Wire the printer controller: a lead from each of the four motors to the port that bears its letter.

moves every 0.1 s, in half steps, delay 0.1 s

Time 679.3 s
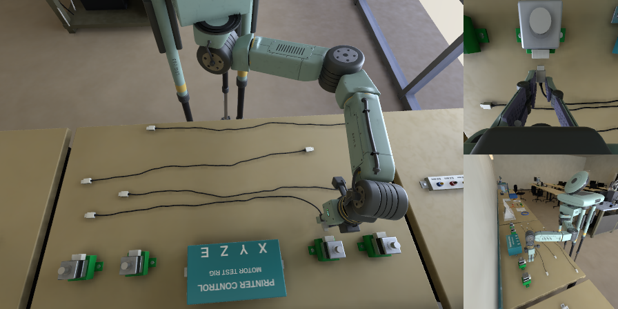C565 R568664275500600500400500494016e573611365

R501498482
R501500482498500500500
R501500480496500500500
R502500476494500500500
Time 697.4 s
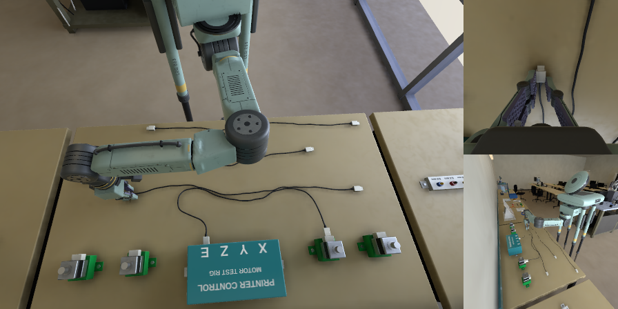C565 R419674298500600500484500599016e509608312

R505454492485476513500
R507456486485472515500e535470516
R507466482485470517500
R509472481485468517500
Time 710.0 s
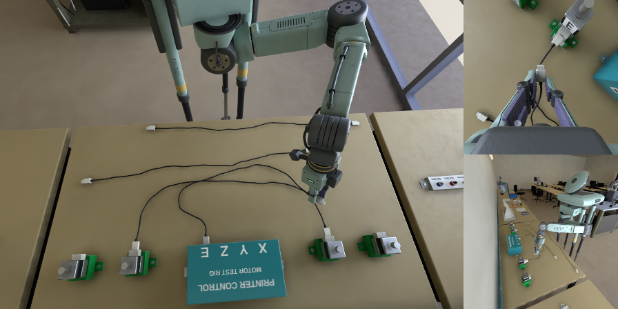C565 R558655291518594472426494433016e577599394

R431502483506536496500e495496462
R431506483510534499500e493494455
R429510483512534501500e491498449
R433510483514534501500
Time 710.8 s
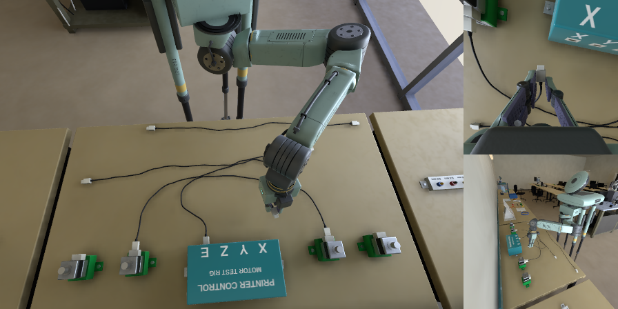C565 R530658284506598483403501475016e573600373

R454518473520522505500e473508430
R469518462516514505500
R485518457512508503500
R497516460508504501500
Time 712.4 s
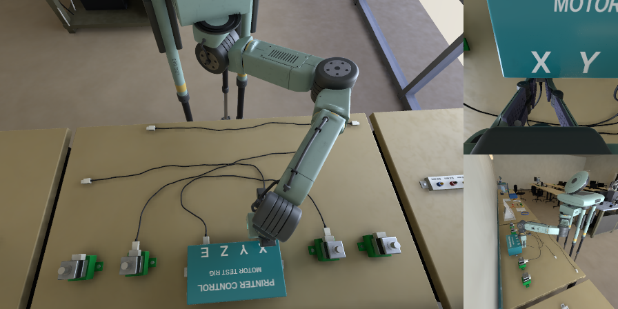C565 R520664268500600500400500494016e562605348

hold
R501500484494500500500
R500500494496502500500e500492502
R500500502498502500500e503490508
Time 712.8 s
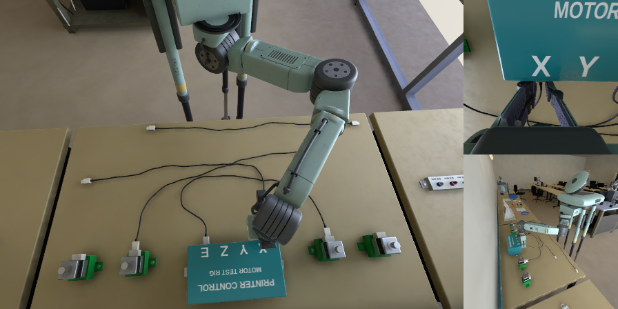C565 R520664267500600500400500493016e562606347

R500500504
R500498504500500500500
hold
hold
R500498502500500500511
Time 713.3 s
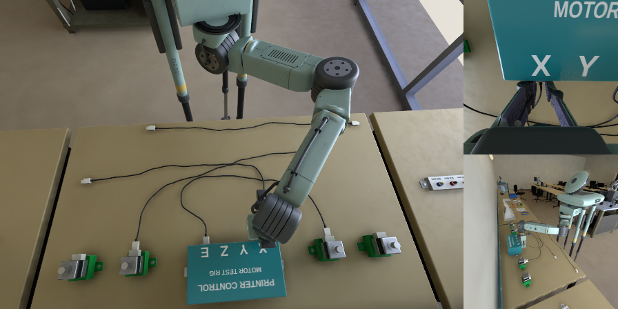C565 R520664267500600500400500493016e562604348

hold
R500500502
hold
R499490510498496500517
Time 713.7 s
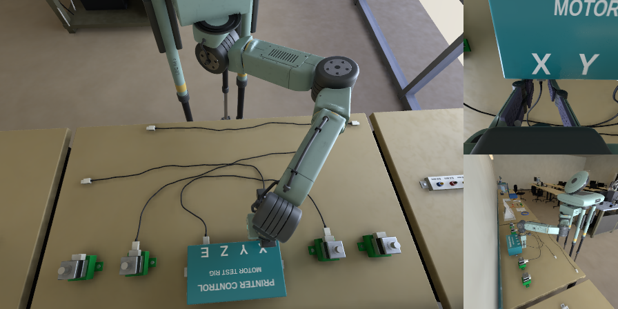C565 R520664268500600500400500493027e562604348

R500472524490490499500
R507464539482482497500
R519468549480474497500
R527480552482470499500
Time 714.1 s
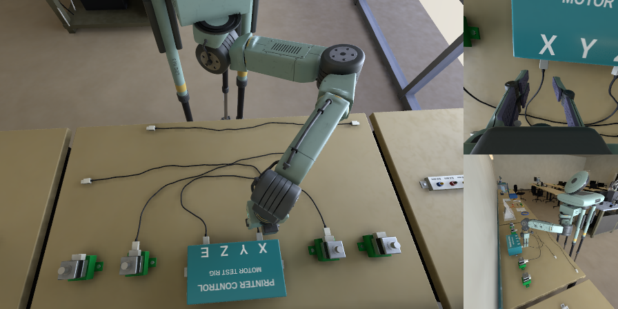C565 R521658274503600490401501483044e566601355

R533492552484468499500e529484578
R535496552484466499500e525484580
R536496555486466501500e521488580
R537498553488466501500e519494577
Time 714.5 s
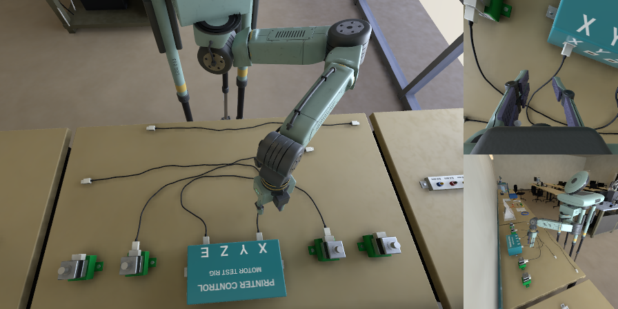C565 R528656286507597479409498459044e572598373

R537500553488466501500e513494575
R536502555490466501500e511496575
R534504554492466503500e507498571
R535504552494464506500
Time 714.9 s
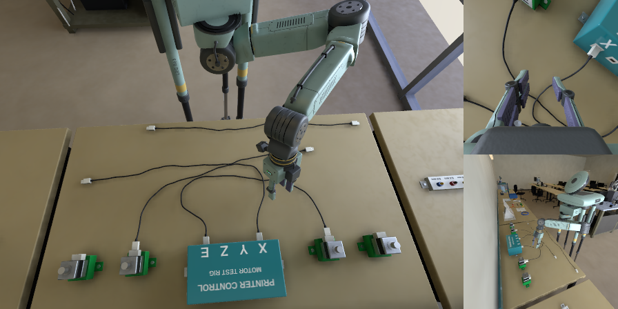C565 R536656297513595472422492438044e576597390

R537506553496464506500
R536508555498464506500
R534510554498464506500
R535508552498464506500e492498562
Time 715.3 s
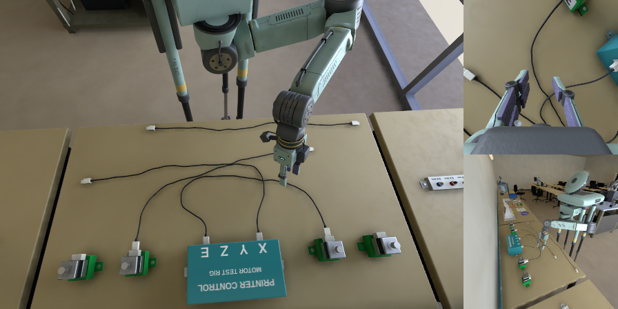C565 R544658309516595473443486419044e576597404

R535508552498464506500
R534508554498462506500
R534508554498462506500
R535508552498464504500
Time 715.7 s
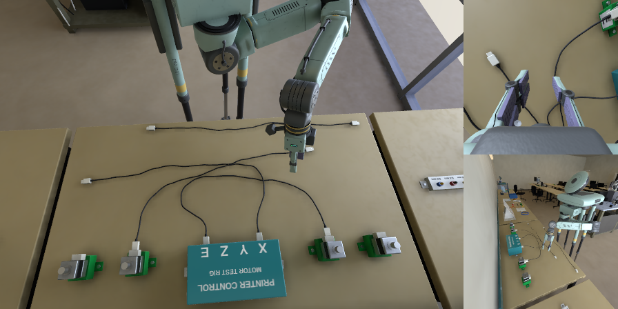C565 R551659321519595475468482407044e574598418

R535508552498464504500
R534510554498464504500e480500559
R535508552496464504500e476498557
R531508546496468504500
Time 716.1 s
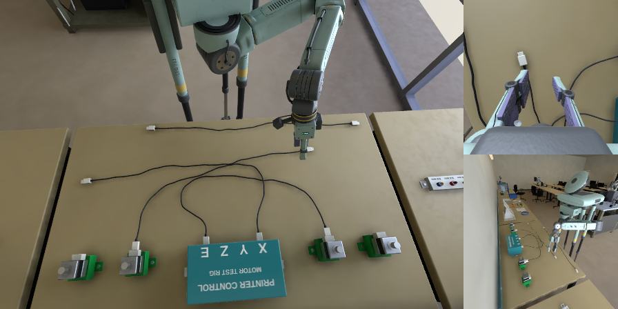C565 R559661333523595478495479402044e571600431

R524506536498476504500
R515504521500486502500
hold
R500500502500498500500
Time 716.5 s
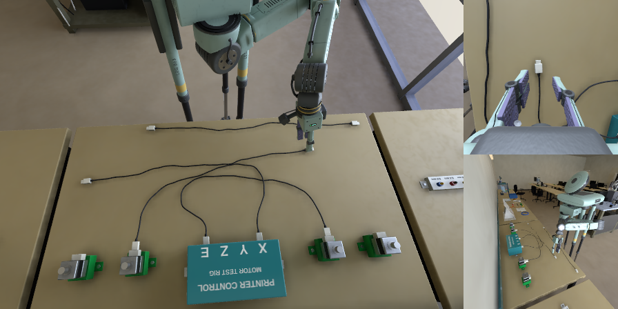C565 R563662339524595480511477403044e567601440

hold
hold
R504508496508500507490
R506518494513498517500
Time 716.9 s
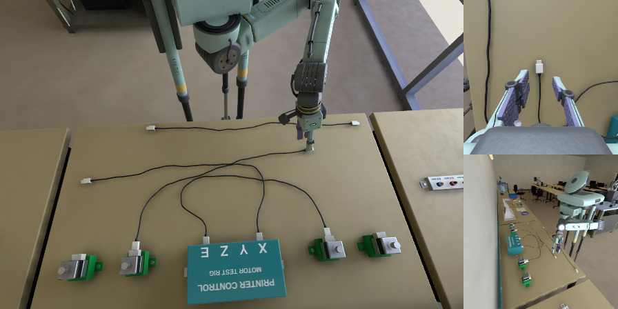C565 R563663339523595481511478403044e567601440

R509524493518498523500
R511528493520498525500
R508528495518498523500
R506528494515498519500
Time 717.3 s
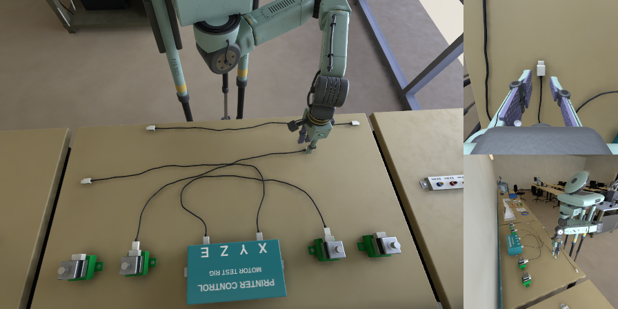C565 R565668338507600494515493401034e571603432

R504528496e509510481
R502528500504500502500e505506490
R500516500e502504496
Re500500498
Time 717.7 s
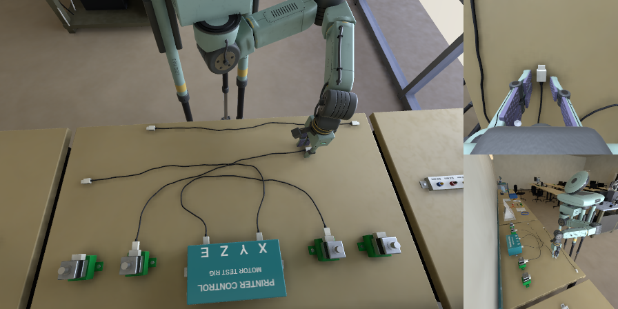C565 R566674337500600500516500401034e574605427

hold
R500504500500500500490
R500504500500500500490
R500504500500500500490
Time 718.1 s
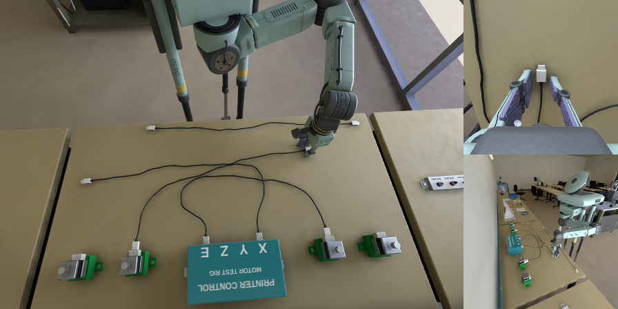C565 R566674337500600500516500401034e574605427

R500504500500500500470
hold
hold
hold
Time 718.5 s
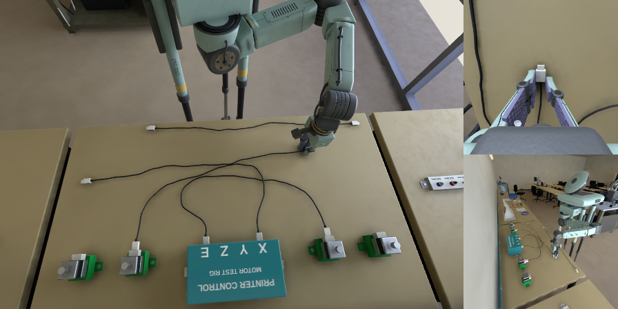C565 R566674337500600500516500401017e574605427

hold
hold
hold
hold
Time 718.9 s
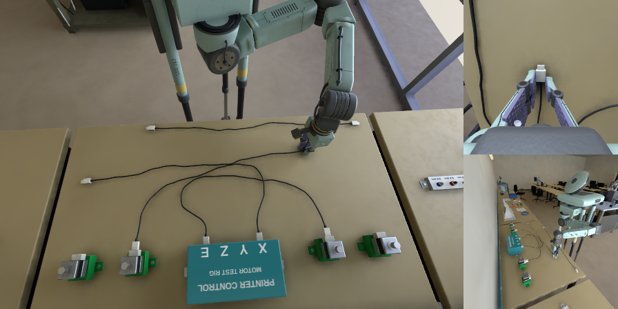C565 R566674337500600500516500401016e574605427

hold
R500484500496508496500
R500464498491516489500
R491454489489524485500
R477454478489528485500
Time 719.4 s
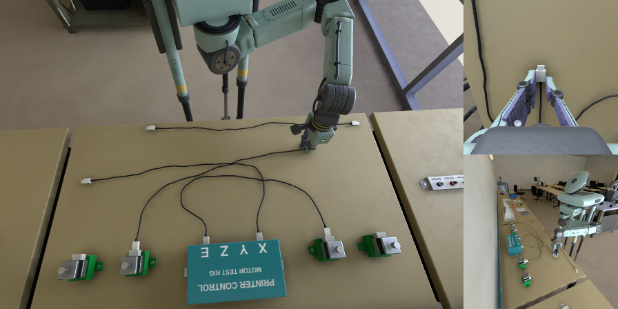C565 R566669337505600496508495400016e573604429

R466462466491530485500
R459468459491532485500e504478474
R455472455491532487500e506480470
R453472455491534489500e506486466
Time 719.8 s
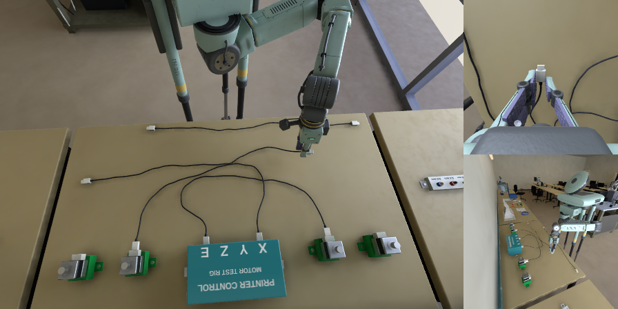C565 R559662330513598488487490401016e573600426

R453476455491534489500
R453480455493534489500
R453486455495534492500
R453490455497536492500
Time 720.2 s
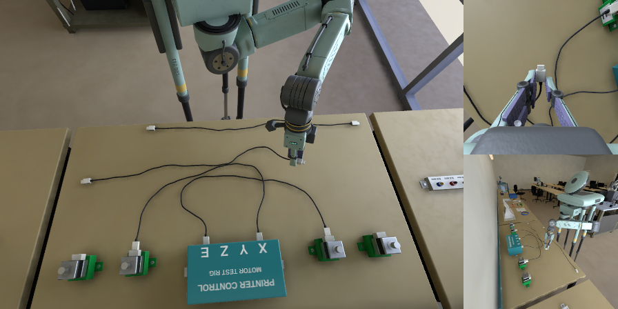C565 R548656319517596477458486410016e574597417

R455494455498536494500e506494448
R455496457500536496500e502492444
R453500457502536494500
R453500457502536494500
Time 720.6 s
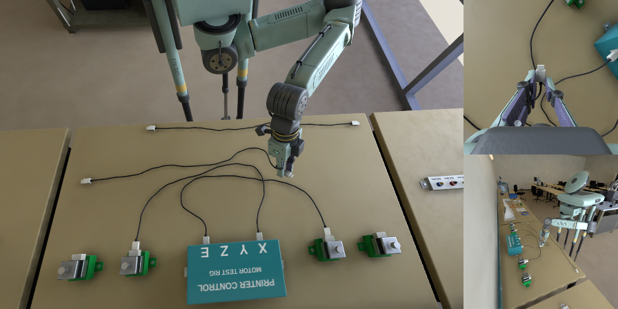C565 R539655311515595473438488423016e576596406

R455500457502534494500
R455502457504534496500
R453504457506536496500e492498433
R453506457508536497500e490498433
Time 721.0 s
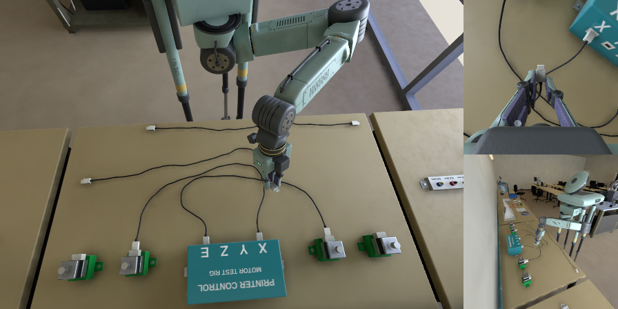C565 R528655300511595472417493445016e576596391

R455508459510534499500e487502429
R457510459512532501500
R457514461516532501500
R457514461518530501500
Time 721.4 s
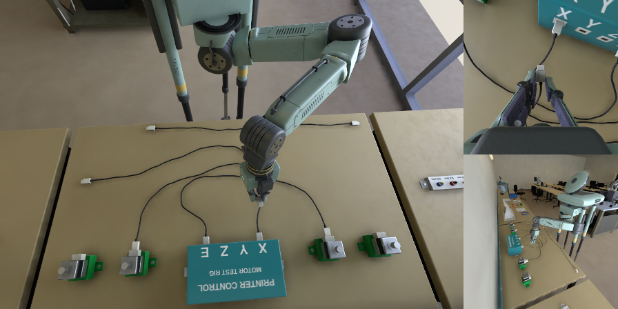C565 R518657291505598479406498467016e573597376

R457516461518530501500
R459516459518528501500
R469518454518522501500e465510427
R481518451514514501500
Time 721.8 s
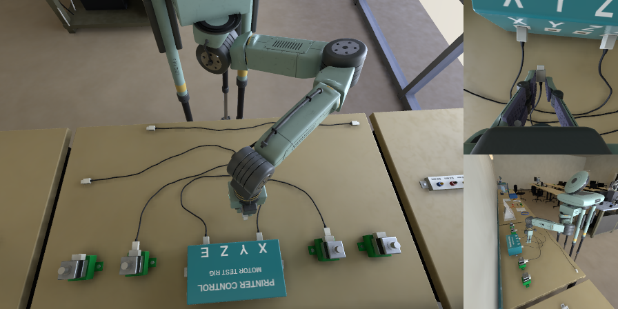C565 R509660282501600492401500488016e567600358

R493516451510508501500
R499514458506504500500
R502508476502500500500
R501502492
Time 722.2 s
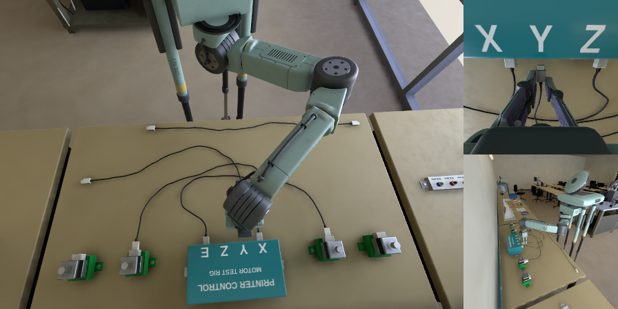C565 R507664272500600500400500494016e561603347

hold
R500500500500500500500
hold
R500500494
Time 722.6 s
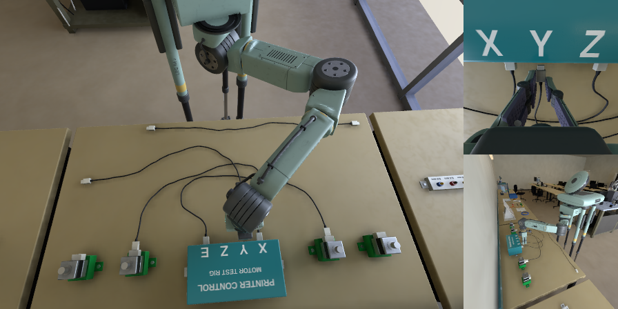C565 R507664272500600500400500493016e560603346

R501500486
R501500482
R501500482
R501500482498500500500
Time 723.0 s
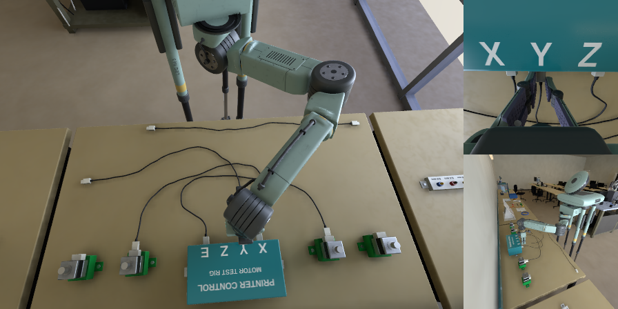C565 R507664269500600500400500493016e559604344

R501500480
R501500478496500500500e492496493
R502500476494500500500e494494496
R501500482
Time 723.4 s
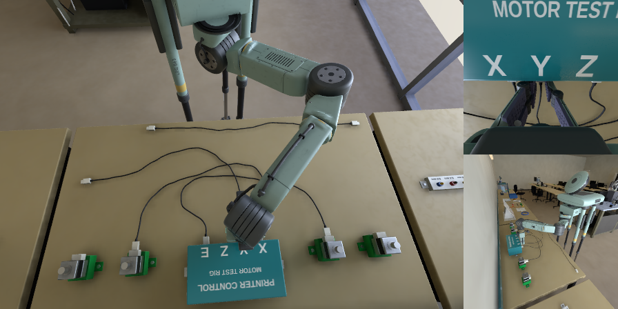C565 R508664267500600500400500493016e557604342

hold
R503500492496500500500
R502500502498500500500
R500500504
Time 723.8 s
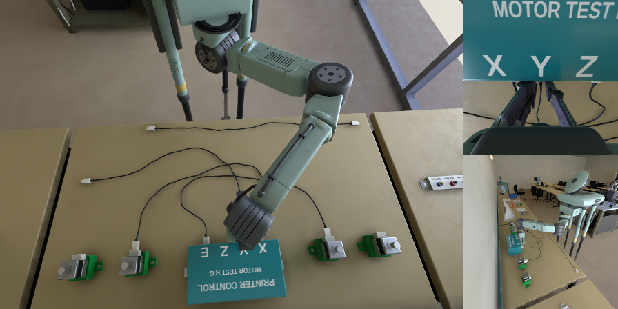C565 R508664267500600500400500493016e557604342

hold
hold
R500498502502500500511
hold
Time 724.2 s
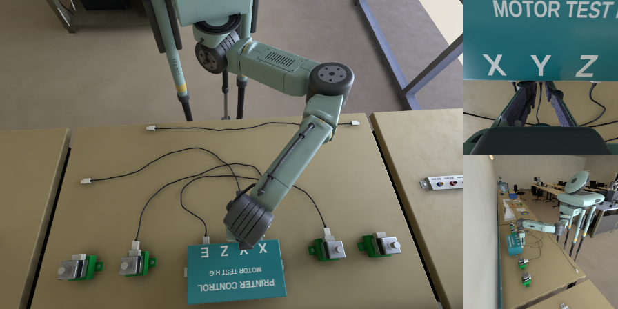C565 R508664267500600499400500493016e558604342

hold
hold
hold
hold
R497490510496504500517
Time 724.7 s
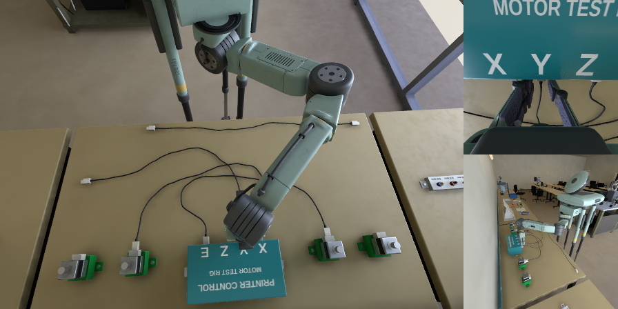C565 R508664267500600500400500493027e557604342

R492472524488512499500
R472464534482520497500
R439468538480526497500e508474523
R411482538480530499500e496478506
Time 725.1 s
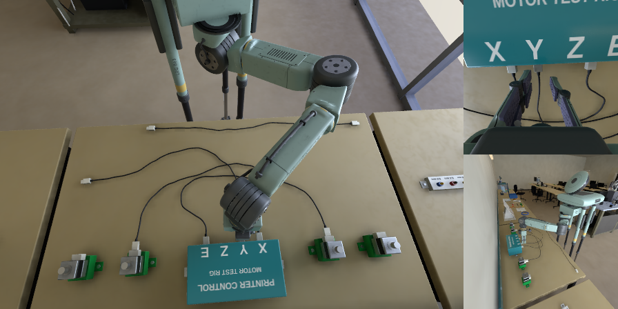C565 R505659271501600492400501501038e560601347

R401492535482532499500e489488491
R393496535484532499500e481492479
R396498533484532499500e476494472
R396498533486534501500e472496468
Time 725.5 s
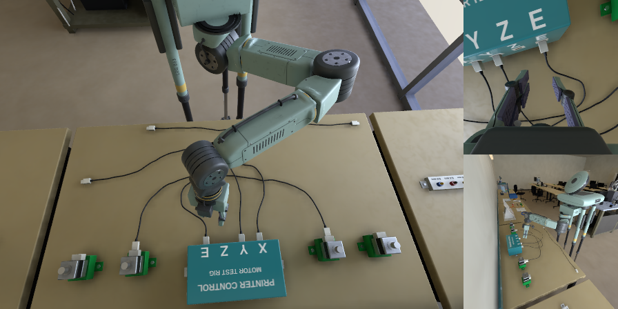C565 R484656279500598478403505524044e558597346

R393500535490534501500e465496462
R395502535492534501500e457498457
R393506535494536502500e451500455
R393506535496536500500
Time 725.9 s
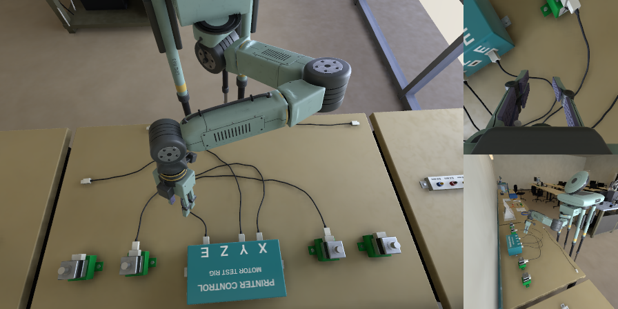C565 R461656287493595470412508547044e550596338

R393508535496536498500
R397508535498536498500
R395508535498536500500e427502453
R393508535498536500500e421500457
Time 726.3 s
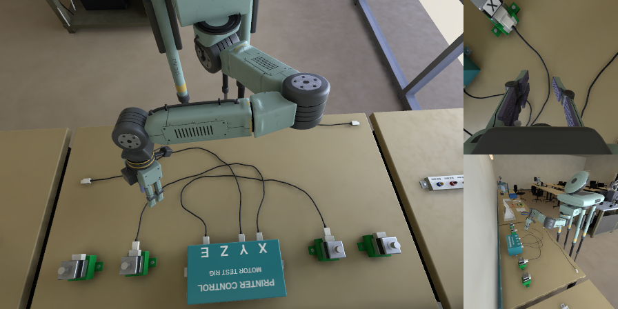C565 R439658294487595471428511569044e536597326

R395510535498536498500e419506458
R397510535498536498500e414506464
R395508535496536498500e414506468
R395508535496536500500e412508474
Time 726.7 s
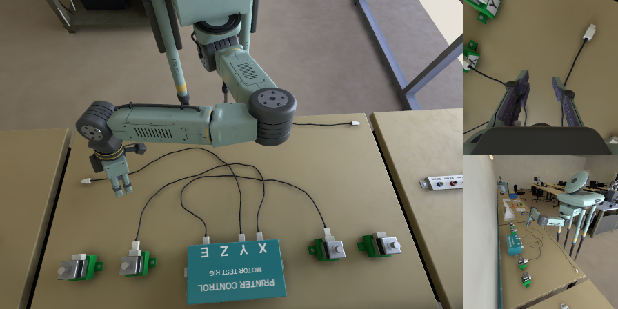C565 R415660302481595474449513585044e518597317

R397508535496536500500e413512478
R410508530496532498500e419510484
R428506525496524498500e432506491
R455504515498516500500e460508495
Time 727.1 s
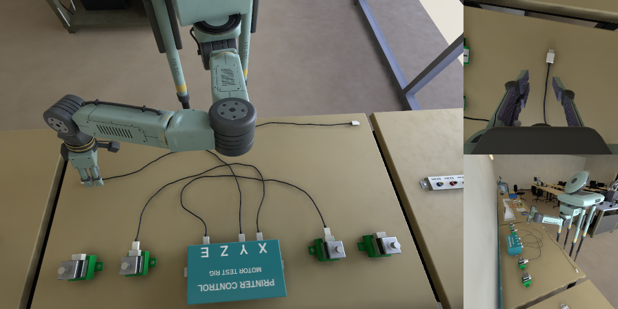C565 R394662309476594477474516595044e498599312

R482502505e486502499
hold
hold
hold
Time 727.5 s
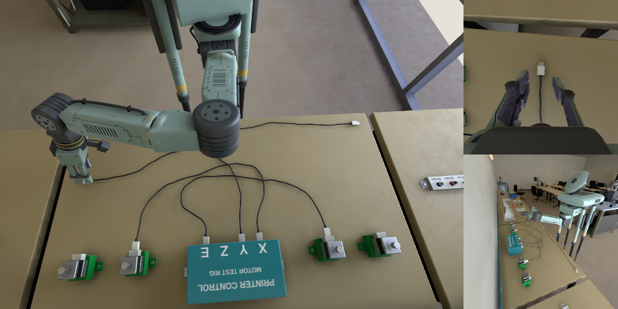C565 R388662311475594478480517597044e493599312

hold
hold
R502500500
hold
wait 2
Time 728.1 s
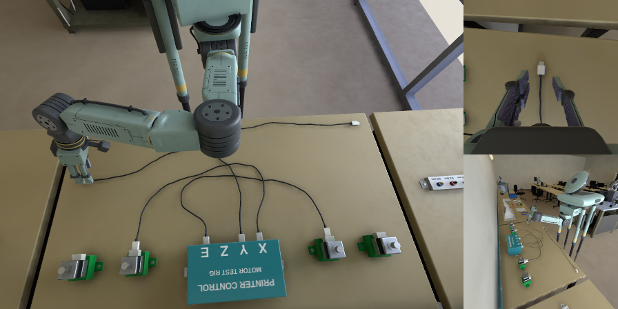C565 R388662311474594478480517597044e493599312

R498508496507500492490
R494516494515502483500
R491524489520502475500
R491528489522502473500
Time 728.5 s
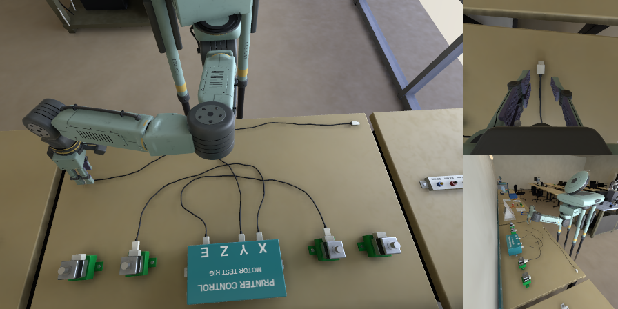C565 R387665310482597485482511598035e490601312

R493528491520502475500
R494526494517502479500
R496528496509500489500
R498530498502500496500
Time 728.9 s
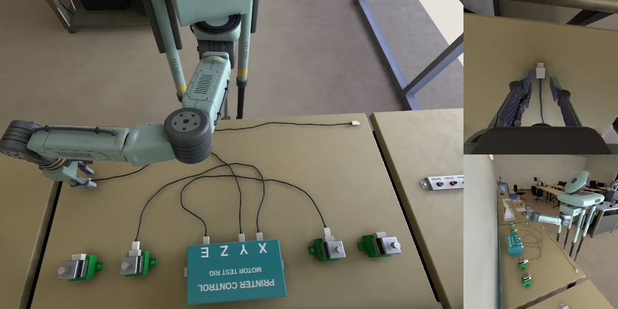C565 R386671309499600500484500599034e477606311

R500518498
hold
R500504498500500500466
Re498492502
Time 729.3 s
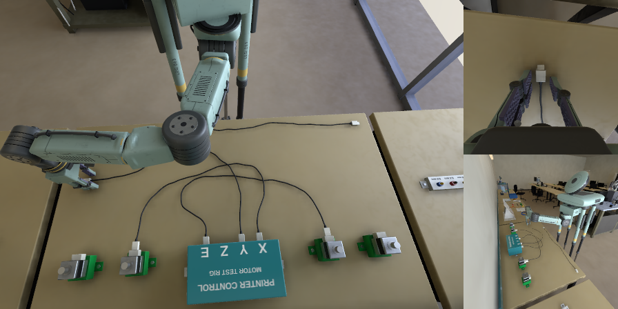C565 R386674308500600500485500599034e476608311

hold
hold
hold
hold
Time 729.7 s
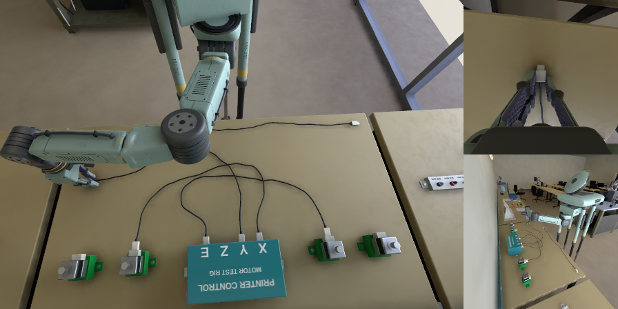C565 R386674308500600500485500599017e476607311

R500502502
hold
hold
hold
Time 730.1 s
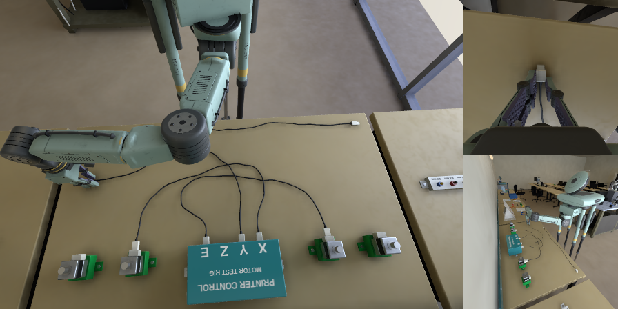C565 R386674308500600500485500599016e476607311

R500482500496492506500
R498464498491484511500
R501454492489478515500
R503456486489474517500
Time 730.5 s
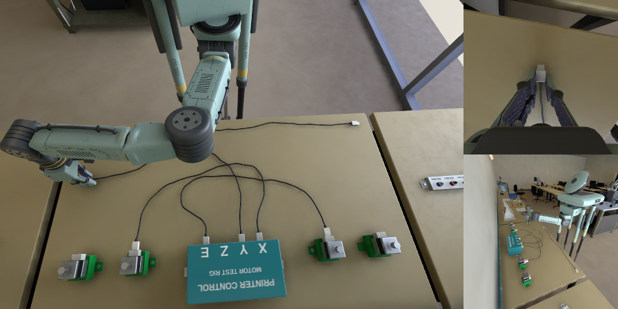C565 R385670308496600496479503598016e478605311

R506466476489472519500
R508472470491470519500
R508478470493470518500e536480504
R508478470493470518500
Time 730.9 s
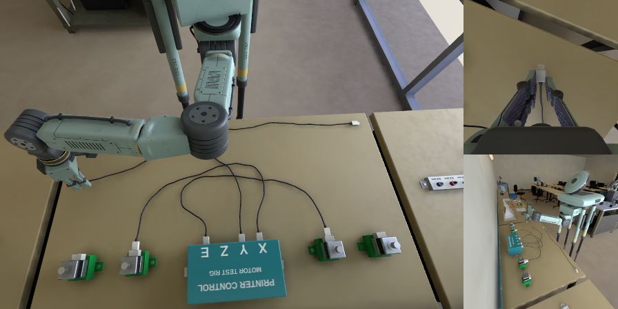C565 R387662303483597485456506589016e487601312

R508482468493468516500
R508486468497466514500
R508490468501466512500
R508492468503466512500
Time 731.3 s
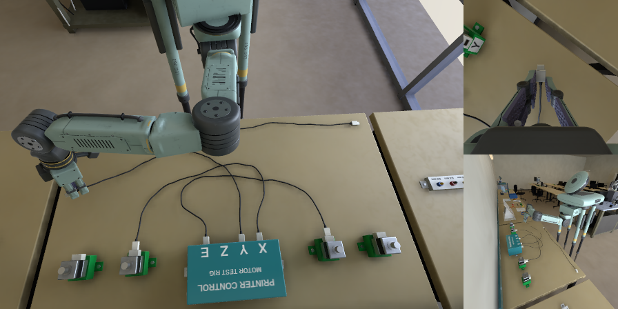C565 R388658296477595477435503576016e493598313

R508496468503466510500e510496501
R508498470505466508500e506496500
R510500471507466509500e504498500
R510502471508466507500
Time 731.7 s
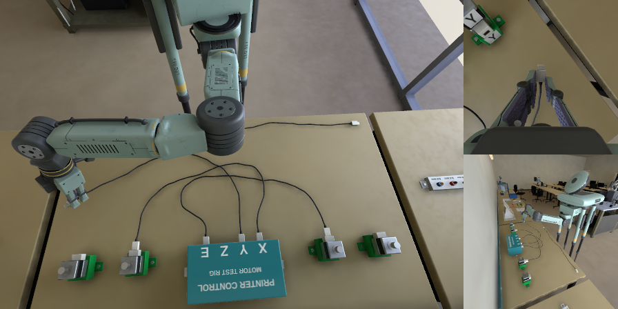C565 R390657289476594474417495556016e495597313

R510502471510466505500
R510504471512466503500
R510504471514466501500
R510506473516468497500
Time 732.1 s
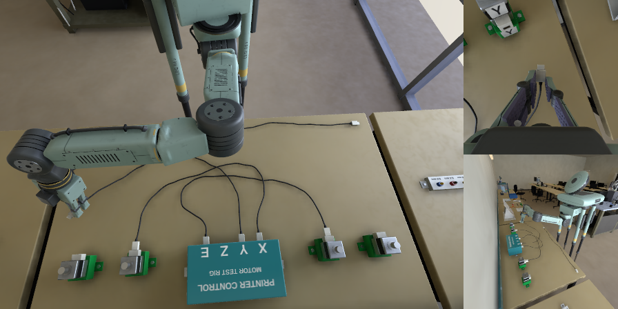C565 R393658283480595476406488532016e495599312

R508508474517470493500
R510510475519470491500e468502500
R510510475519472489500
R510508473519474489500
